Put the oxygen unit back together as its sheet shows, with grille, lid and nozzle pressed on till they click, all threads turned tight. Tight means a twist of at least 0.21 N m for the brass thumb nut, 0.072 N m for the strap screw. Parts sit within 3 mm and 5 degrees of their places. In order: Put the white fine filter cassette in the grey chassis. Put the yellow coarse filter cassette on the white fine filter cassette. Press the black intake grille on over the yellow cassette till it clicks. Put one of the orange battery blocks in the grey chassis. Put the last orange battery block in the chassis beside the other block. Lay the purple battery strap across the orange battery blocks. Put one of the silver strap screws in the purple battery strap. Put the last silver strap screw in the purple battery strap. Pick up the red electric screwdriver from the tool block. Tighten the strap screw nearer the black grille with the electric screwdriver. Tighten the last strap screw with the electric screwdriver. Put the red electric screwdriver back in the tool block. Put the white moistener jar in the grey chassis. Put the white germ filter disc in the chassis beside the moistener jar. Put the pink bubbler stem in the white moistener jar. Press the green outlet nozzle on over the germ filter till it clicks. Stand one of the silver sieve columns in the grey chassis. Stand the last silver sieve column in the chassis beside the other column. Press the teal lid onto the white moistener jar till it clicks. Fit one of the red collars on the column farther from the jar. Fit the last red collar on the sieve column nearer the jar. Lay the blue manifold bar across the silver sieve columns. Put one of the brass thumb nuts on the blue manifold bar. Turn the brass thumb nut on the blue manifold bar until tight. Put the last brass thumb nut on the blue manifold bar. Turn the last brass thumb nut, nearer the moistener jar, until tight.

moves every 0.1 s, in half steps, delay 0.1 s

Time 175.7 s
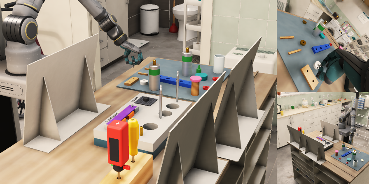C523 R493648678500600501599500484000t514529591i516546592m505536559e414548663

R514380430500480500500
R515388416500476500500
R519396407500472500500
R520408398498470499500
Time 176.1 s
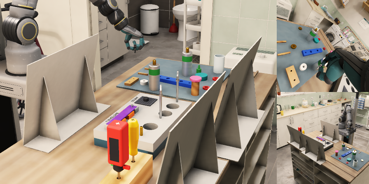C523 R495629667500600501600500495000t514529591i516546592m505536559e410537644

R521418396498468499500
R519436407498470499500
R514452424500476500500
R510470450500484500500
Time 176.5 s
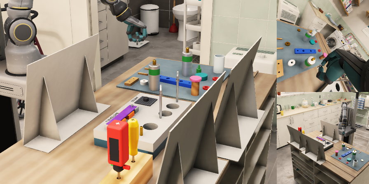C523 R498617651500600500599500512000t514529591i516546592m505536559e406532630

hold
hold
hold
Rt500501499i500499500
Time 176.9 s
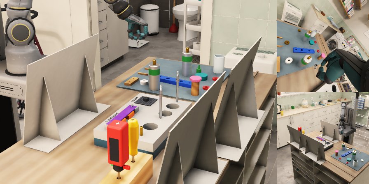C523 R499614647500600500599500517000t515530591i516545591m505536559e405532628

Rt500501499i500499500
Rt500505500i500497500m500500503
B500496500
B500487500
